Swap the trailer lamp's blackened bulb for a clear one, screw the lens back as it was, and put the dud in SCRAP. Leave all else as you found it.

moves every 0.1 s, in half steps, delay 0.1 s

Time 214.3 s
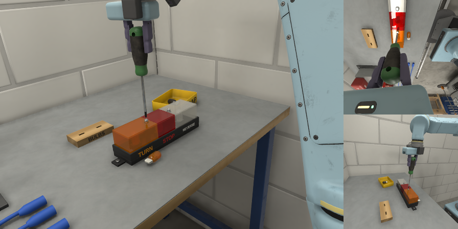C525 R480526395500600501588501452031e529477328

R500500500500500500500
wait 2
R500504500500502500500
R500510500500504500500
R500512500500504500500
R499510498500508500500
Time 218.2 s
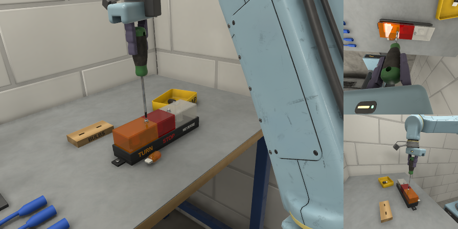C525 R477527400499600500538500592031e512479325

R485500499500398500500
R486500496500394500500
R489500493500394500500
R490500489499390498500
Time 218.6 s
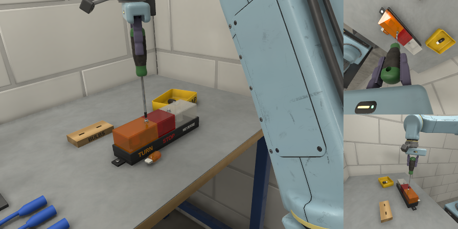C525 R475527400499600500466500594031e513480327

R491498486499390498500e516498503
R493500486500390500500
R498500488500390500500
R499500485502392499500
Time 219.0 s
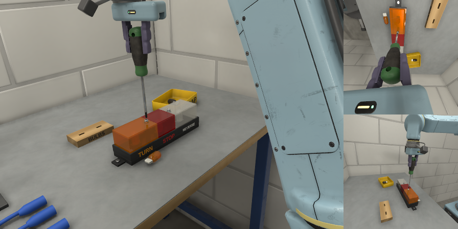C525 R473527397500600499408501539031e516479328

R504500486502394499500
R506498487500396500500
R509500488499396498500
R509500490499398498500
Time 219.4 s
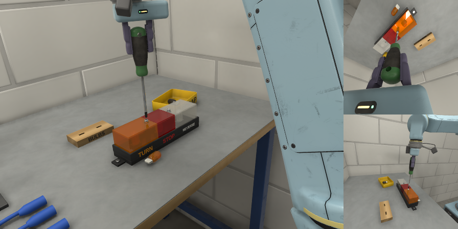C525 R473527394500600500408500460031e519478326

R510498492500400500500
R513500495500400500500
R514500497502398499500
R513500500502400499500
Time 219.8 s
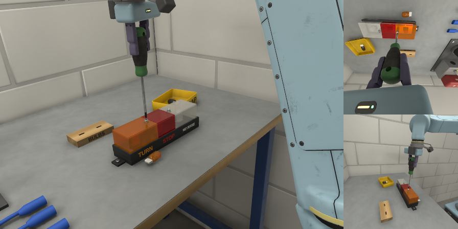C525 R476527392501600500461500408031e522477325

R513500502500400500500e521500505
R514500504500400500500e522502509
R513500508500398500500e517502511
R510498509500398500500
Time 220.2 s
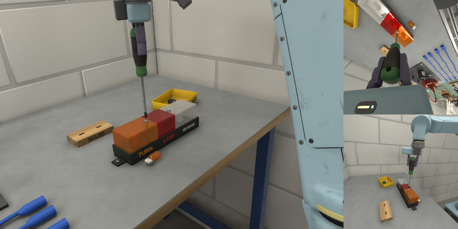C525 R479527393501600501535501406031e526477326

R506500511500414500500
R505500507500432500500
R502500506500458500500
R501498502
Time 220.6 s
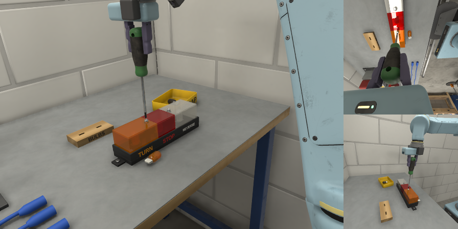C525 R480527395500600501584501446031e529477328

R500500500
hold
hold
R500504500
R499508498500504500500
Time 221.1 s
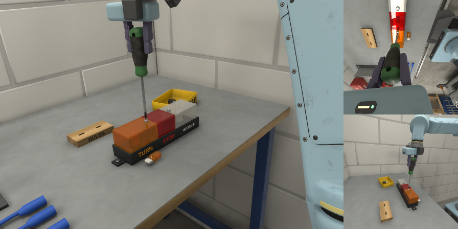C525 R480527395500600501588501452031e529477328

R500510500
R500510500500508500500
R499508496500528500500
R495508493500550500500
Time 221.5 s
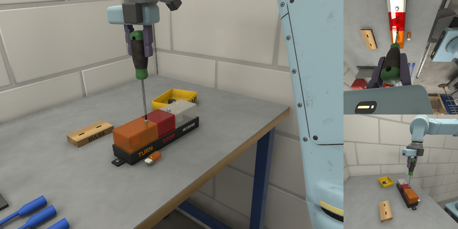C525 R480528395500600501586501449031e529477328

R493508492500574500500
R491508493498594501500
R489508493498600501500
R485508495500604500500
